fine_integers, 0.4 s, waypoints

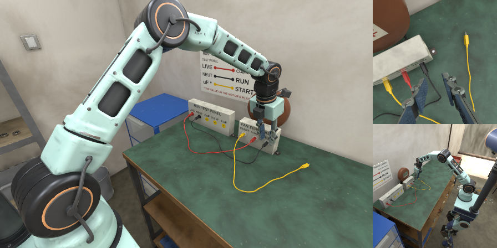R 681 -96 122, 24 -5 -97, -19 -98 1, 35. Base. Camera 47 -326 558, 58 64 -50, 71 -70 -7
68065,-9609,12204,30753,-2933,3805,3490,0,0,0

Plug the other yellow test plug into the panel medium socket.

69255,-21767,10884,29839,-5456,4928,3490,-3,4,0
